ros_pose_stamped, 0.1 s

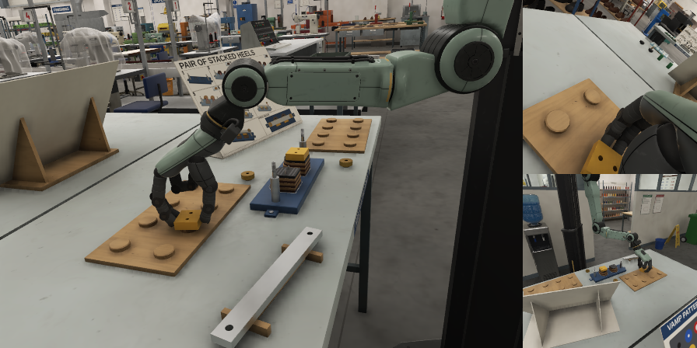R 530 -286 37, 0 0 -100, 77 -64 0, 40, tips 20 27 148, 31 86 150, 8 86 149, -13 49 77. Base. Camera 748 337 368, -48 -79 -38, -84 54 -7
pose: {position: {x: 0.5301, y: -0.2860, z: 0.0372}, orientation: {x: -0.905, y: -0.425, z: 0.000, w: 0.002}}
gripper: {position: 0.0399}
thumb: {thumb_x: 0.0199, thumb_y: 0.0271, thumb_z: 0.1483}
index: {index_x: 0.0307, index_y: 0.0860, index_z: 0.1495}
middle: {middle_x: 0.0083, middle_y: 0.0862, middle_z: 0.1494}
ring: {ring_x: -0.0135, ring_y: 0.0490, ring_z: 0.0769}
base: {forward: 0.0000, left: 0.0000, turn_left: 0.000}

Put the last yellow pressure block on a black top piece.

pose: {position: {x: 0.5257, y: -0.2884, z: 0.0491}, orientation: {x: -0.907, y: -0.421, z: 0.000, w: 0.002}}
gripper: {position: 0.0249}
thumb: {thumb_x: 0.0207, thumb_y: 0.0404, thumb_z: 0.1459}
index: {index_x: 0.0299, index_y: 0.0792, index_z: 0.1489}
middle: {middle_x: 0.0078, middle_y: 0.0793, middle_z: 0.1476}
ring: {ring_x: -0.0135, ring_y: 0.0490, ring_z: 0.0735}
base: {forward: 0.0003, left: 0.0000, turn_left: 0.001}
